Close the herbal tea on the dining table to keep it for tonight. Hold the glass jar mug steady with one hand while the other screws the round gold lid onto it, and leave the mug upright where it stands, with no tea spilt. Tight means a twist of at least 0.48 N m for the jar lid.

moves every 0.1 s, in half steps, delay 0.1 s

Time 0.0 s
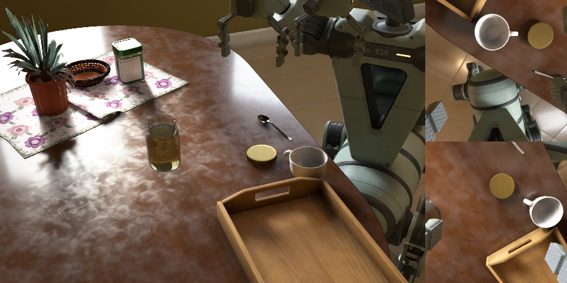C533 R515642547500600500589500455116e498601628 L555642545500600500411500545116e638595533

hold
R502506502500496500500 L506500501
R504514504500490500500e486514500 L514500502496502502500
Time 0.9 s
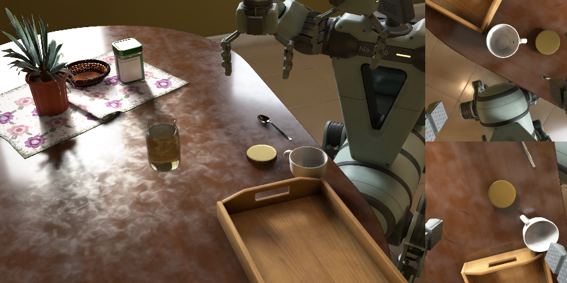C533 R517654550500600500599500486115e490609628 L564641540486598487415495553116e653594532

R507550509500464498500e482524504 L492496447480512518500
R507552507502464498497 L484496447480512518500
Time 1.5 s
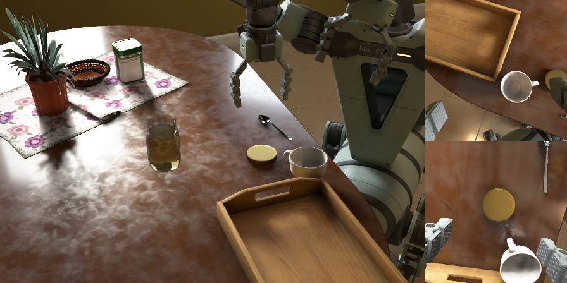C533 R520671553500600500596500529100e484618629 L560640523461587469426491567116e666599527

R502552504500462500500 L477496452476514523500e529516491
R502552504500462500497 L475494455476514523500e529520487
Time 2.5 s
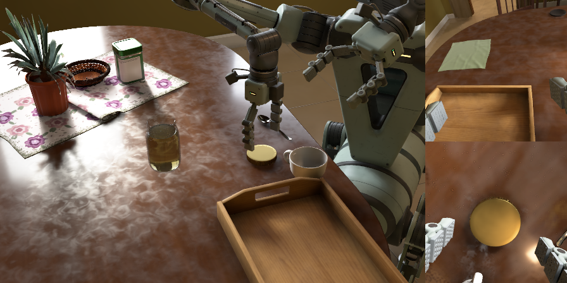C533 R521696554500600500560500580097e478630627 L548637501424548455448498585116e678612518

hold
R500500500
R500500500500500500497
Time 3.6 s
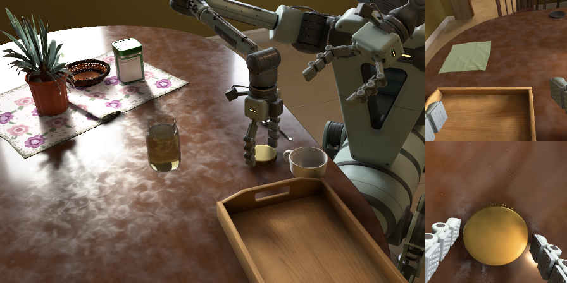C533 R521707553500600500560500580086e477633625 L547637501424547455448498585116e678612518

R500500500
R500500500500500500460
R500500500500500500460
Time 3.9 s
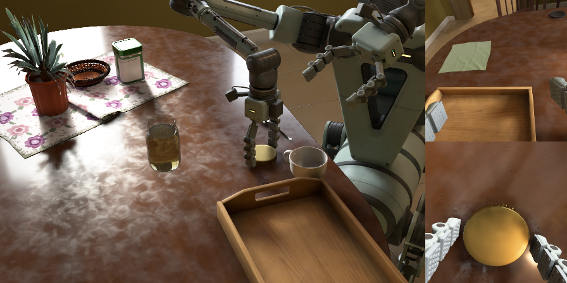C533 R521707553500600500560500580086e477633625 L547637501424547455448498585116e678612518

R500500500500500500460
hold
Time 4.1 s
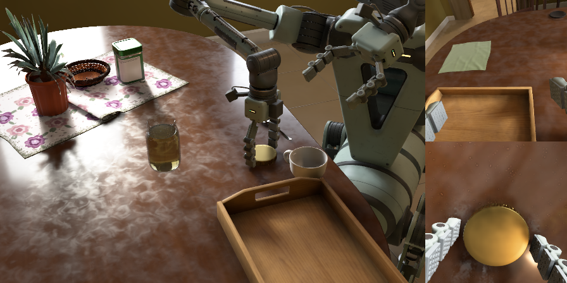C533 R521707553500600500560500580084e477633625 L547637501424547455448498585116e678612518

R500500500500500500460
R500500500500500500490
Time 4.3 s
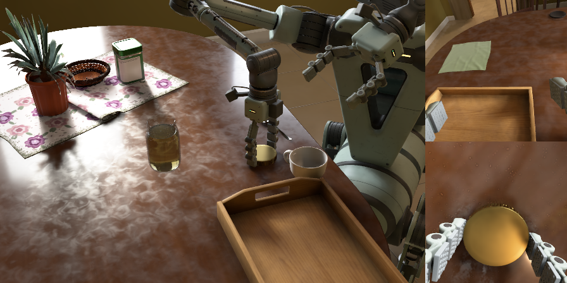C533 R521707553500600500560500580074e477633625 L547637501424547455448498585116e678612518

R500500500500500500490
R500500500500500500490
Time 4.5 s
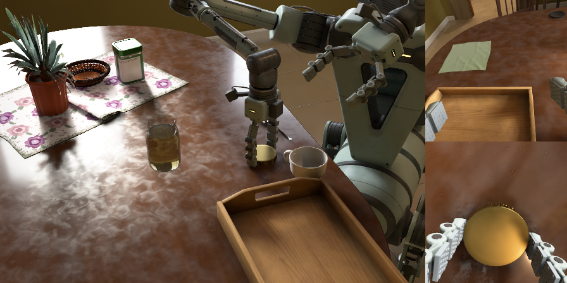C533 R521707553500600500560500580074e477633625 L547637501424547455448498585116e678612518

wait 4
R500490500500494500500
R498476500500486500500
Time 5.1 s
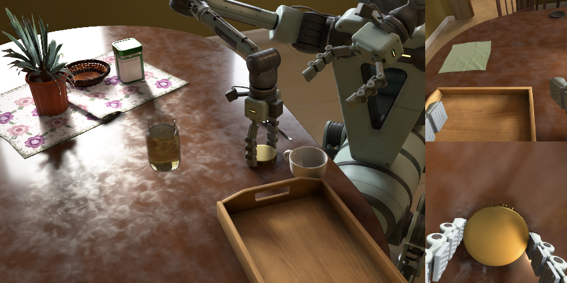C533 R521707553500600500560500580074e477633625 L547637501424547455448498585116e678612518

R496458500500476500500
R492448501500468500500
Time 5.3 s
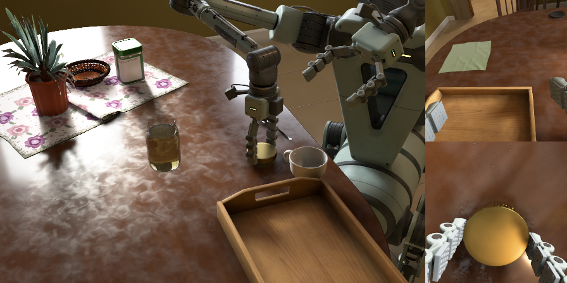C533 R521704553500600500556500583074e477633625 L547637501424547455448498585116e678612518

R488442499500464500500
R483440496500464500500e505486511 L498502502
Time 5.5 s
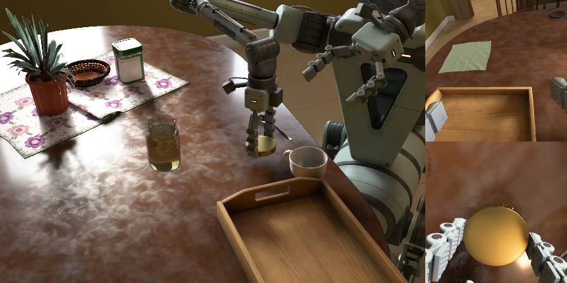C533 R520699553500600500545500589074e477632627 L547637501424547455448498585116e678612518

R477442496500464500500e505486509 L491508511
R472446497500462500500e503492510 L483516524498502502500
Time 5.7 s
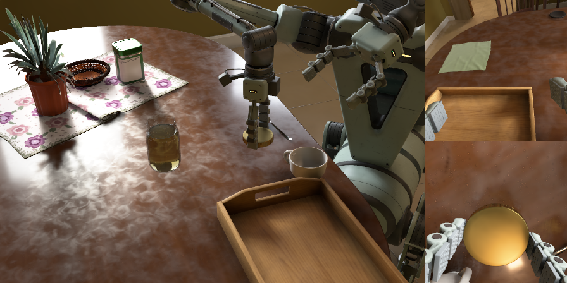C533 R518692553500600500532500595074e477631628 L547638501424547455448498585116e678612518

R465450496500462500500 L466530542e464484502
R459454495500464500500 L454542557
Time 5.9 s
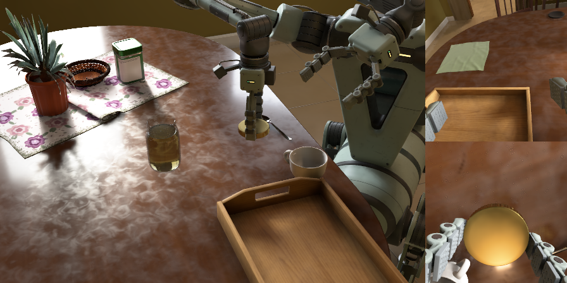C533 R515686553500600500518500598074e478630629 L545639503424546455449498586116e676612518

R453458495500464500500 L447544566498500500500
R449464494500462502500 L445548569
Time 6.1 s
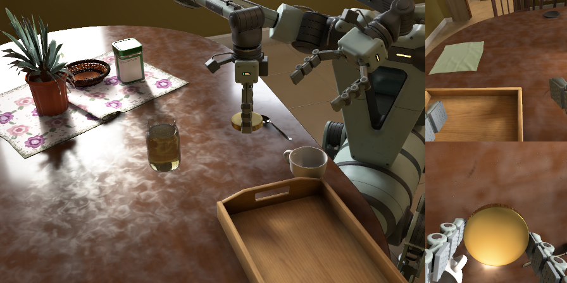C533 R511680552500600500504500600074e478630630 L540643509423546455449498586116e670609518

R447470492500462502500 L443548567498502502500
R445474492500464502500 L443550567
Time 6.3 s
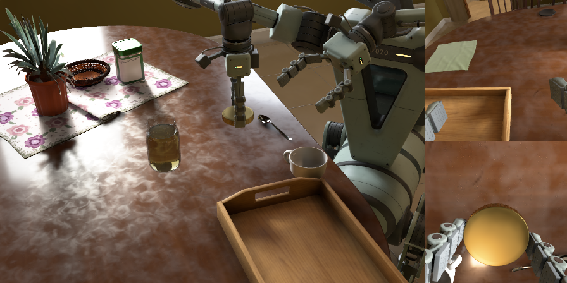C533 R505676551500600500490500599074e477630631 L534649517424546455449499586116e661608518

R443478492500464502500 L443550567e405496511
R441482495500462500500 L441548565498502502500e401498517
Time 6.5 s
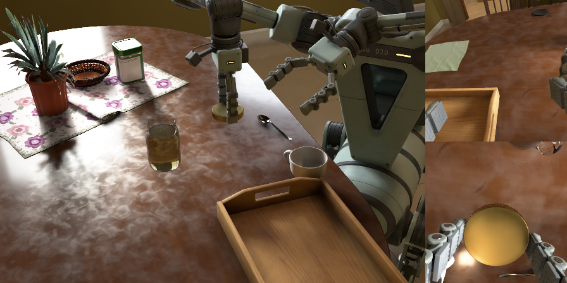C533 R499673551500600500476500597074e477631631 L528654524423545455449499586116e651607518

R439486493500462500500 L439548563
R439490493500462502500e500500498 L436550561
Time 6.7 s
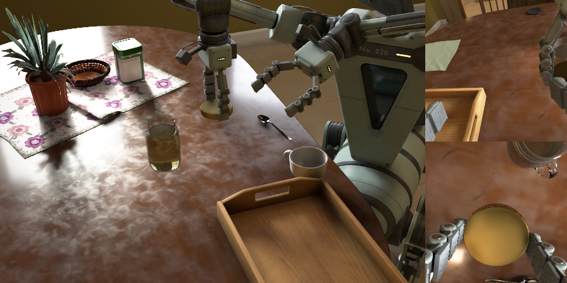C533 R492671550501600500462500593074e477632630 L521660531422544455449499586116e640607520

R439492493500462502500e500500498 L436550559498502502500
R437494493498464502500e500502496 L434550558
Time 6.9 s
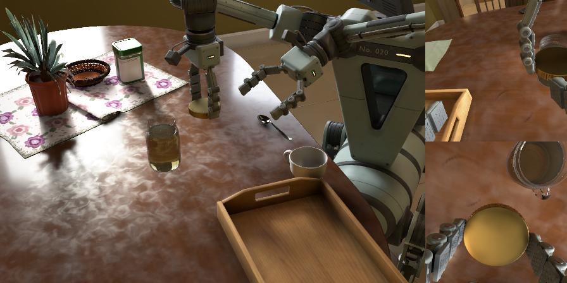C533 R486670549501600501449500586074e477632630 L514665538422544455450499586116e629608522

R437500491498464500500 L432550554
R439502491500462500500 L429550550
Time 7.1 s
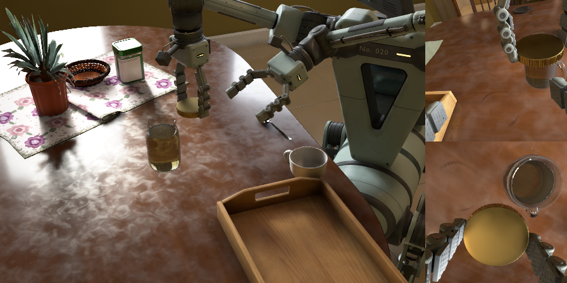C533 R479669548500600500438500578074e477632630 L507671545422543455450500587116e617611525

R441502493500462502500 L424548543498502502500
R445502494500466502500 L419546535
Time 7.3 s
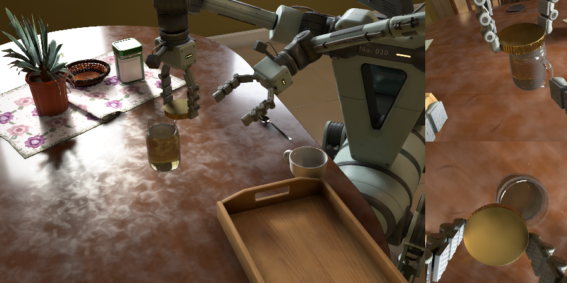C533 R472669547501600500427501568074e476633628 L499676550422543455450500586116e607615529

R455502495498474502500 L418542521498502502500
R471502495498482502500 L422536507
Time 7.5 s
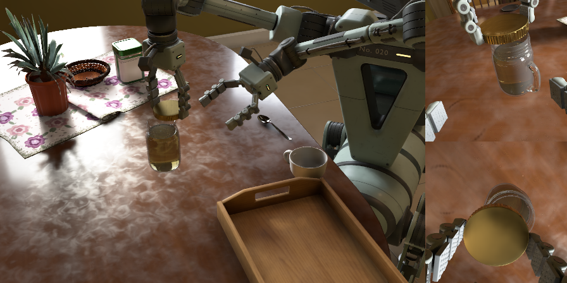C533 R465670547501600501419500558074e476634627 L490681554421542455450500587116e598620534

R486502498 L439524495
R496500500500498500500 L460512488
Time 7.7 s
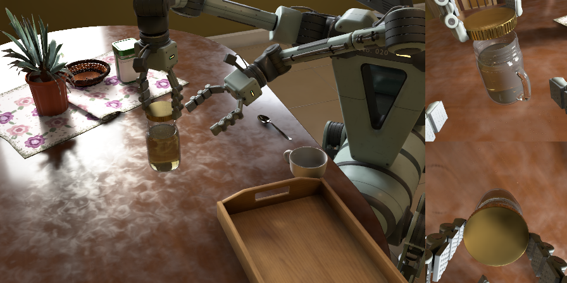C533 R462670546500600500415500552074e476634626 L481686556421541455450500587116e592625537

L481504490
hold
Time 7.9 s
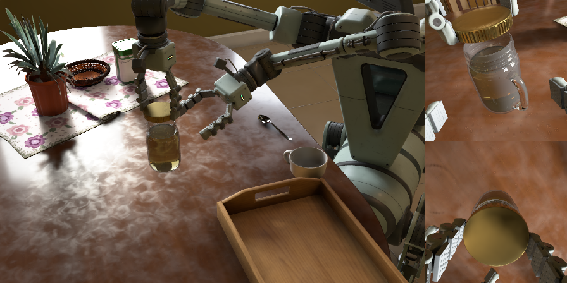C533 R461670546500600500414500551074e476635626 L476687555421541455450500587116e589627539

hold
hold
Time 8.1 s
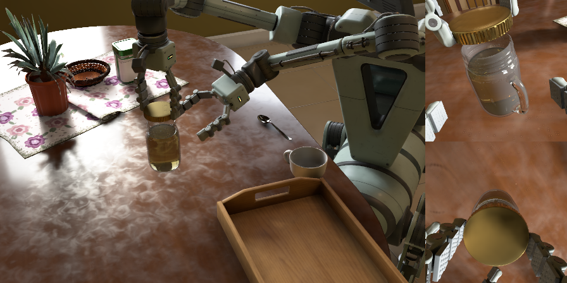C533 R461670546500600500414500551074e476635626 L476688554421541455451500587116e589628539

hold
hold
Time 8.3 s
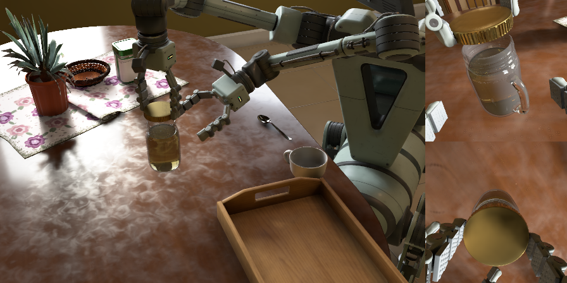C533 R461670546500600500414500551074e476635626 L476688554421541455451500587116e589628539

L493502495
R502502500 L485506490
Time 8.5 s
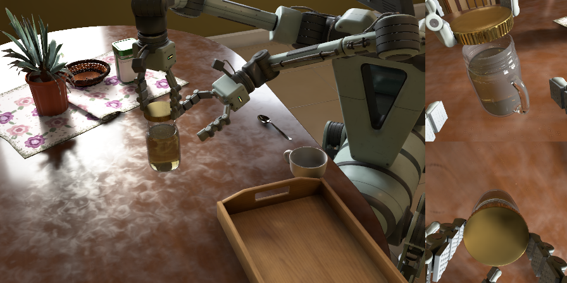C533 R461670546500600500414500551074e476635626 L476687554421541455451500587116e589628539

R502506500 L472510485
R500508500 L464512480500502500486e485538494
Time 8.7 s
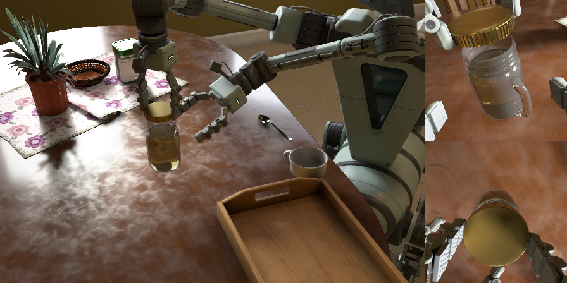C533 R462670546500600500414500551074e476635626 L473688552421541455451500587116e589629539

R500508500 L459512478e485566477
R500508500 L459512476500500502478e487582473
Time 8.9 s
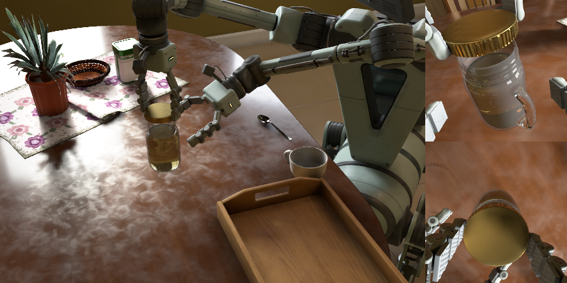C533 R462671546500600500414500551074e476635626 L469690550421541456451500587116e587632539

R500506500 L468510481e490572481
R500504500 L481506488e495550489
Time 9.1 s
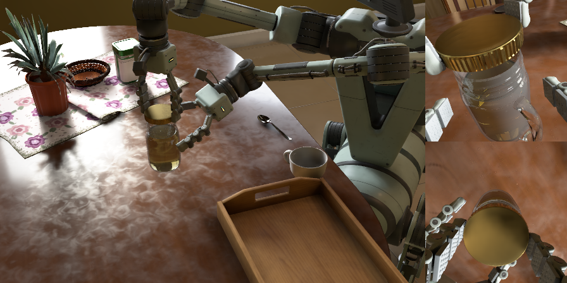C533 R462672546500600500414500551074e476635627 L465691548421541455451500587099e585641536

Le499526492
hold
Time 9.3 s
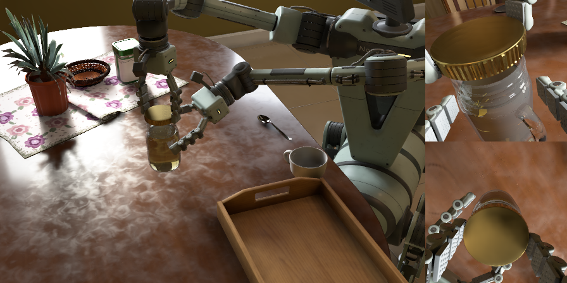C533 R462672546500600500414500551074e476635627 L463691547420541455451500587094e585647535

L500500500
L500502500500500500460
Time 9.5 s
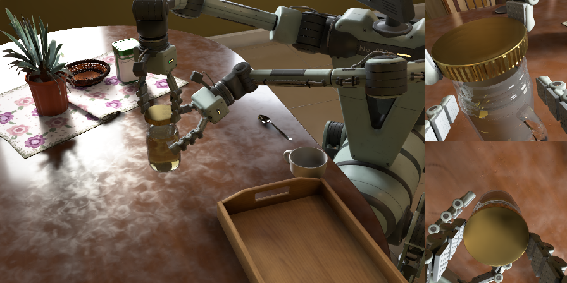C533 R462672546500600500414500551074e476635627 L463691547420541455451500587094e585648534

L500500500500500500460
L500500502500500500460
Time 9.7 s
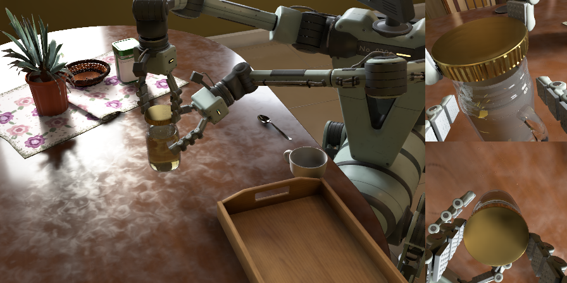C533 R462672546500600500414500551074e476635627 L463692546420541455451500587094e585648534

hold
L500500500500500500460
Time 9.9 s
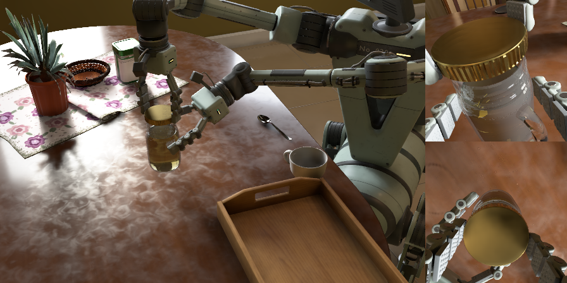C533 R462672546500600500414500551074e476635627 L463691547420541455451500587080e585648534

L500500498500500500490
L500500498500500500490
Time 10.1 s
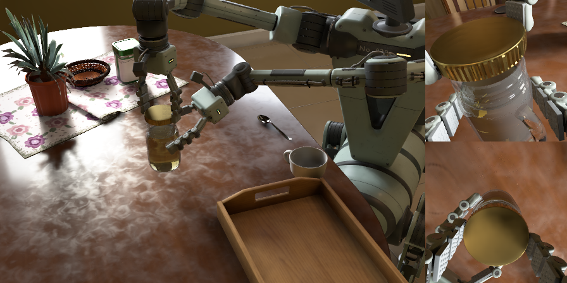C533 R462672546500600500414500551074e476635627 L463691547420541455451500587079e585648534

L500500498500500500490
hold
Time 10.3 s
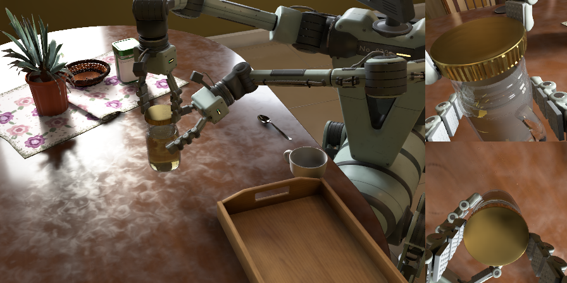C533 R462672546500600500414500551074e476635627 L463691547420541455451500587079e585648534

hold
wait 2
R500510500
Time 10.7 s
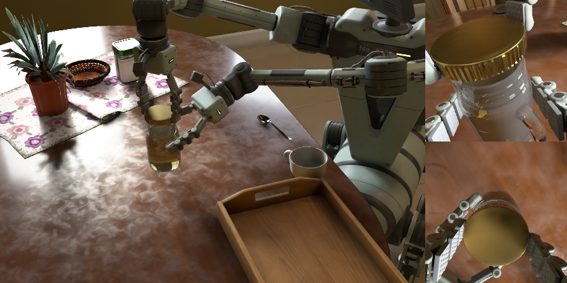C533 R462672546500600500414500551074e476635627 L463691547420541455451500587078e585648534

R500520502
R500522502
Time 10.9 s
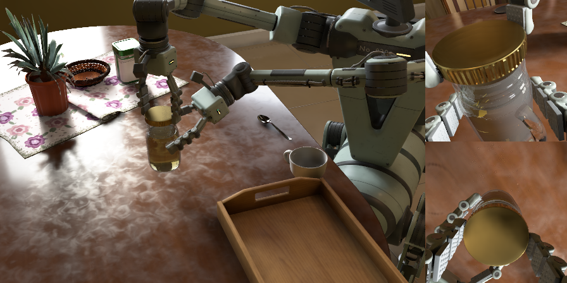C533 R462674546500600500414500551074e476636627 L463691547420541456451500587078e585648534

R500518500
R500514498
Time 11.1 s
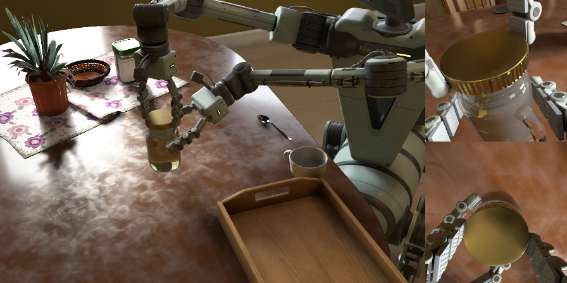C533 R462676546500600500414500551074e475637627 L463691547420541456451500587078e585648534

R500510500
R500506500
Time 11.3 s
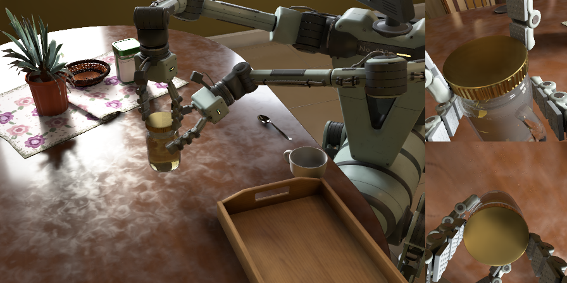C533 R462677546500600500414500551074e475638628 L463691547420541456451500587079e585648534

hold
hold
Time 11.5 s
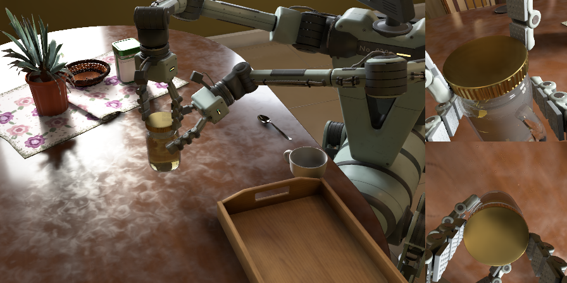C533 R462677546500600500414500551074e475638628 L463691547420541456451500587078e585648534

R500506500500546500500e502492502
R500506500500592500500
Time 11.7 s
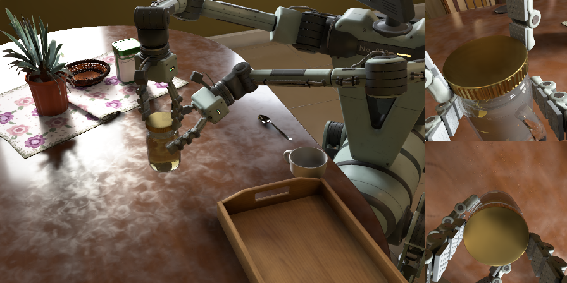C533 R462677546500600500417500555074e475638628 L463691547420541456451500587078e585648534

R500506500500608500500
R500506500500610498500e502494502
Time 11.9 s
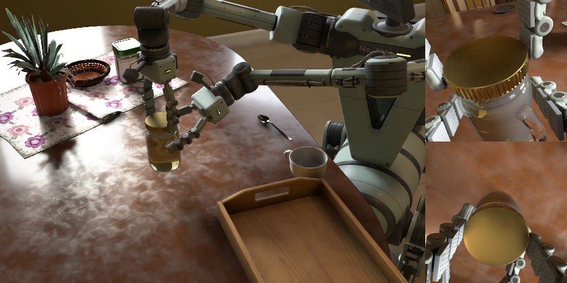C533 R462677546500600500444500583074e475636628 L463691547420541456451500587078e585648534

R500506500500610498500
R500506500500610500500
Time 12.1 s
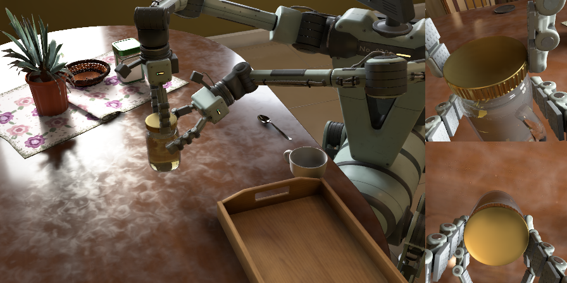C533 R462677546500600500472500596074e475636628 L463691547420541456451500587078e585648534

R500506502500610500500e502492504
R500506502500610498500
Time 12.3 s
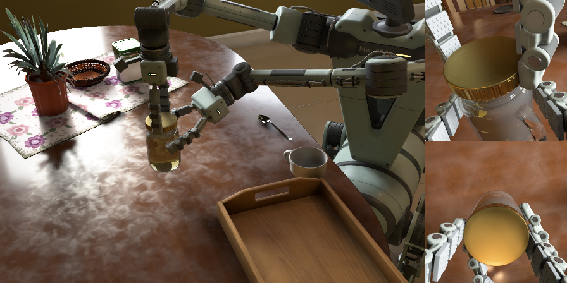C533 R462677546500600500523500597074e476636628 L463691547420541456451500587078e585648534

R500506502500610500500
R498506502500610500500e502492502
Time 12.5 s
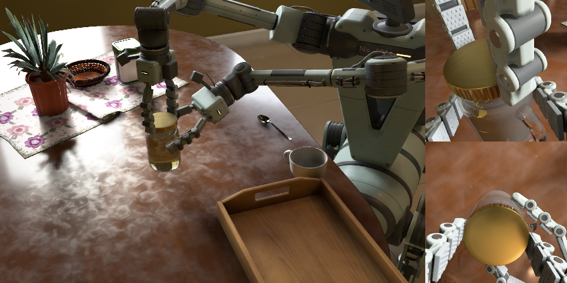C533 R462677546500600500560500580074e476634628 L463691547420541456451500587078e585648534

R500506502500610500500
R500506502500610500500e502490502
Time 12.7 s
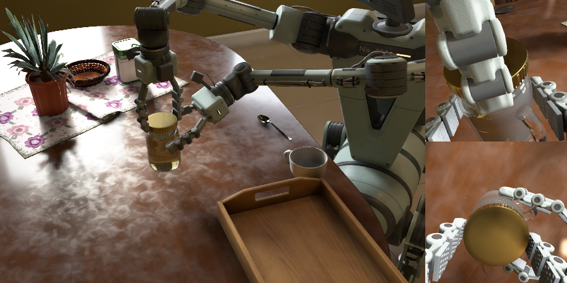C533 R462677546500600500587500549074e476634628 L463691547420541456451500587078e585648534

R500506502500610500500
R500506502500610498500e502494502
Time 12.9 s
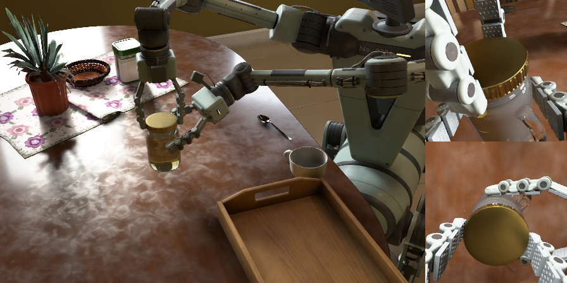C533 R462678546500600500599500510074e477633629 L463691547420540456451500587078e585648534

R500506502500610498500
R500504502502610500500e504490502
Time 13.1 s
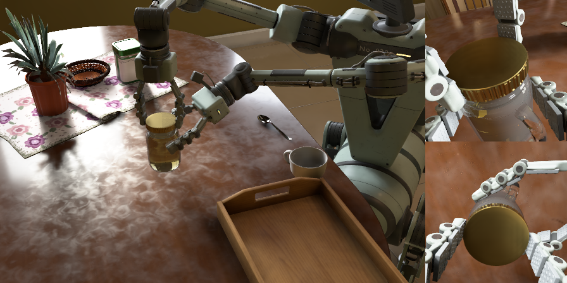C533 R462678546500600499595500469074e477632629 L463691547420541456451500587078e585648534

R500504502502610498500
R500504502500610498500e504488502
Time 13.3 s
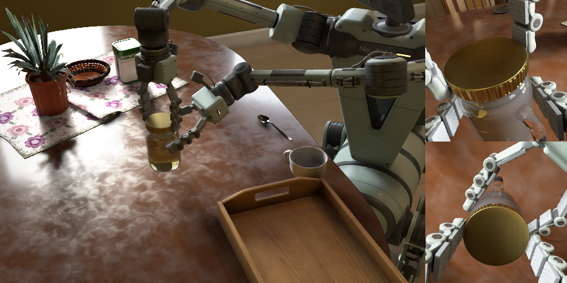C533 R462678546500600500575500434074e477631629 L463691547420541456451500587078e585648534

R502504502500610500500
R502504502502610500500
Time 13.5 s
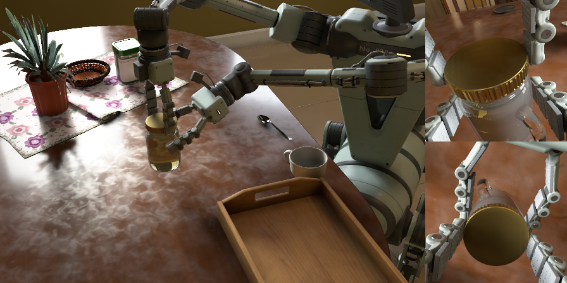C533 R461678546499600500542500409074e478630629 L463691547420541456451500587078e585648534

R500504502500600498500e504490500
R500504502500586498500
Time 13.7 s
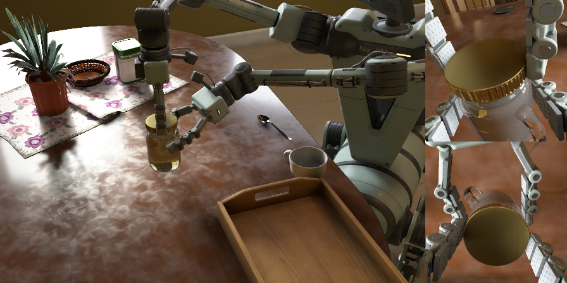C533 R461678546499600500503500400074e478629629 L463691547420541456451500587078e585648534

R502504502500572498500e496510500
R502504500500562498500
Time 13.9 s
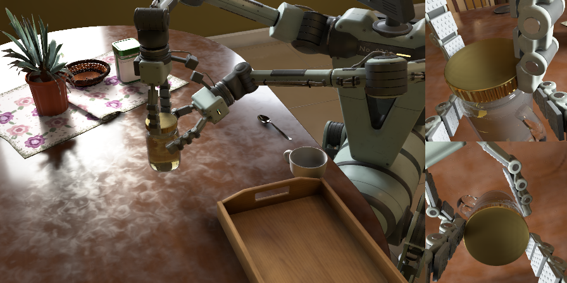C533 R461678546499600500474500403074e479628629 L463691547420541456452500588078e585648534

R500504500500552500500
R500504500500540500500
